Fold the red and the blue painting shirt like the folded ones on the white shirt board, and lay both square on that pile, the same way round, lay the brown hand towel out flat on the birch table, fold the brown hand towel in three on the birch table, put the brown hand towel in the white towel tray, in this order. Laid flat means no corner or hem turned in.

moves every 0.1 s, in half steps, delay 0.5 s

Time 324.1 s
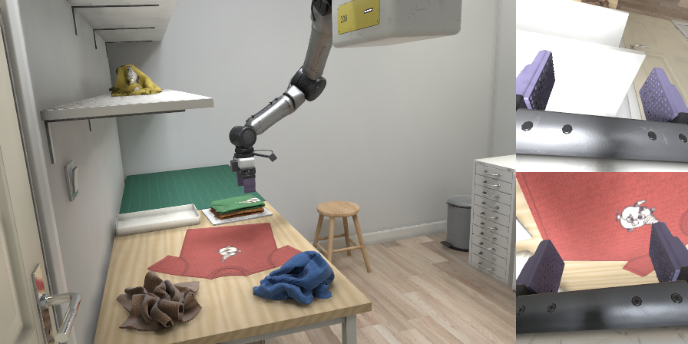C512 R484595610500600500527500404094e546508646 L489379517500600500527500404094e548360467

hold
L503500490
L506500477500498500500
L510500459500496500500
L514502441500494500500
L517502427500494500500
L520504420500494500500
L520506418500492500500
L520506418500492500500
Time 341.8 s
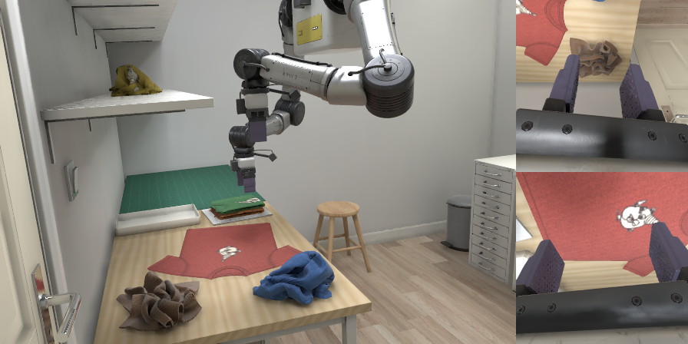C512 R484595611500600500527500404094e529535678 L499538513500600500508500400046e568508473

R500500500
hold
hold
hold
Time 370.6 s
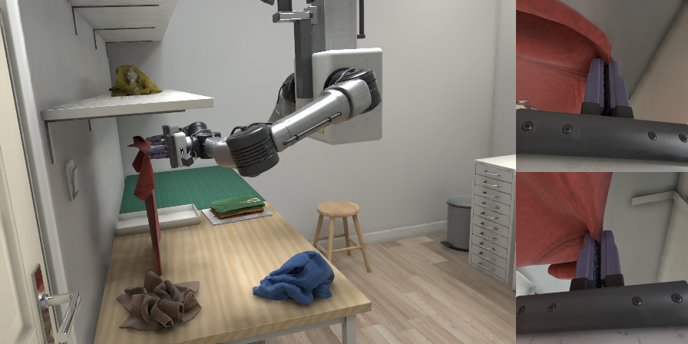C512 R399549619404504473496400500004e487586688 L417549551404504473496400499003e496540490

hold
hold
hold
hold
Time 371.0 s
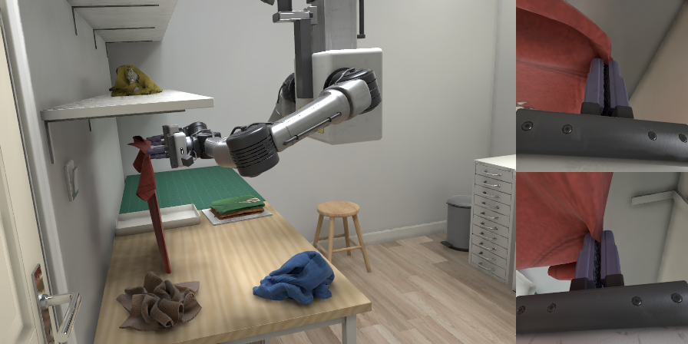C512 R399549619404504473496400500004e487586688 L417549551404504473496400499003e496540490

hold
hold
hold
hold
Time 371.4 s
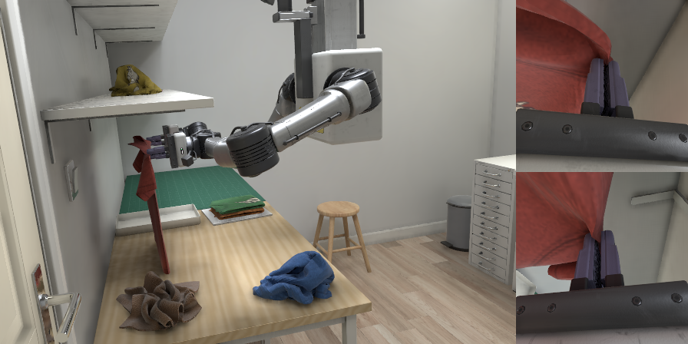C512 R399549619404504473496400500004e487586688 L417549551404504473496400499003e496540490

hold
hold
hold
hold
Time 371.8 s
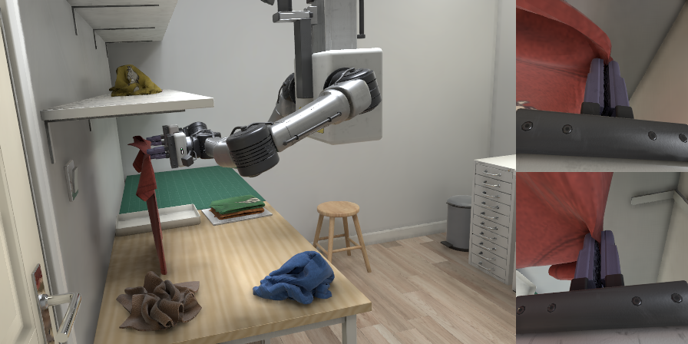C512 R399549619404504473496400500004e487586688 L417549551404504473496400499003e496540490

hold
hold
hold
hold
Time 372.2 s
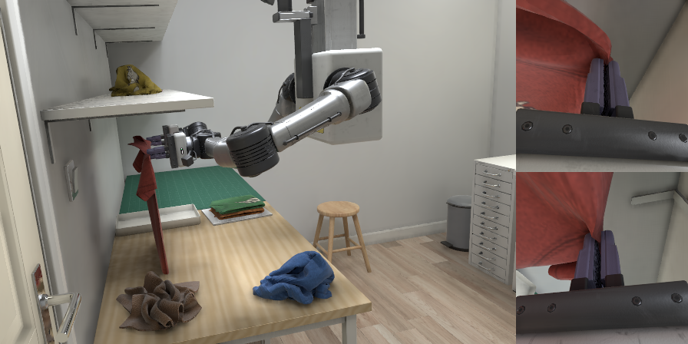C512 R399549619404504473496400500004e487586688 L417549551404504473496400499003e496540490

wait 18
R510506503502500498500 L508506501
R520514504 L520514504500500498500
R532522505502500496500 L532522505502500496500
R539528508503500492500 L539528508503500494500
R543534510503500490500e532508521 L543534510501500492500e508516497
R543540510503500490500e536508524 L545540510501500490500e508516499
R543544512503500490500e538510522 L543542510503500490500
R543546510503502490500e540510520 L541546510503498488500
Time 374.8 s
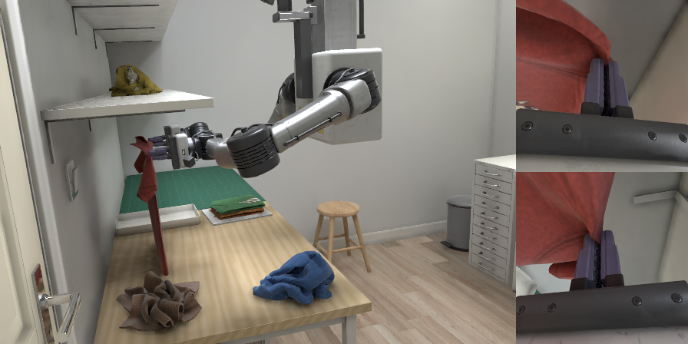C512 R401551619404505473495400498004e489587689 L419551551404505473495400499003e497541489

R541548510503502488500 L539548510503498488500
R537550510503500488500 L539550510503500488500
R537552512503500488500 L539554510503500488500
R537552512503500488500 L537554510503500488500
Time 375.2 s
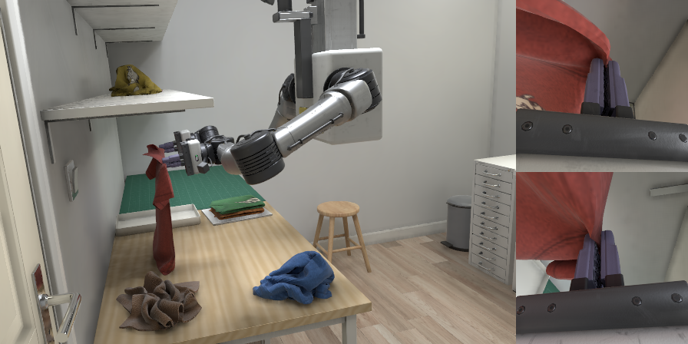C512 R410558621404512473489401496004e496589693 L429558554404511474489401497003e499545488

R537552510503500488500e538504520 L535554509503500490500e514526503
R537554510503500488500e536502520 L535554509503500490500e512524505
R537554510503500488500e538502518 L537554510503500488500
R537554510503500488500e539502516 L537552510503500486500
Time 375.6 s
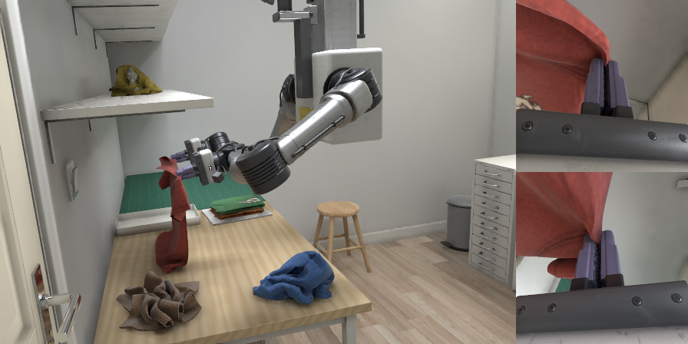C512 R419569623405520474481402494004e505591697 L438569556406520474481402495003e502551489

R537552510503500488500e539500516 L537552510503500488500
R539552512503500488500e541498516 L539552512503500488500
R541550512503500488500e539498516 L541550512503500488500
R541550512503500488500e539498514 L543550512503500488500
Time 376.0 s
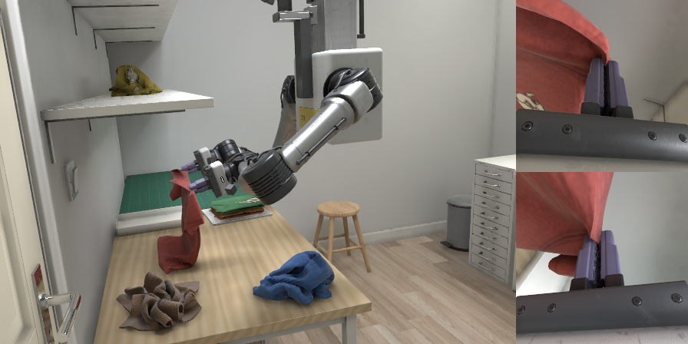C512 R428580626408529475472404492004e514592701 L446581558407528474473404492003e505558490

R541548512503500488500e537496514 L541548512503500488500
R543546512503500488500e537494516 L543546512503500488500
R545546512503500488500e537492514 L543546512503500488500
R545546512503500488500e537492514 L545546512503500488500
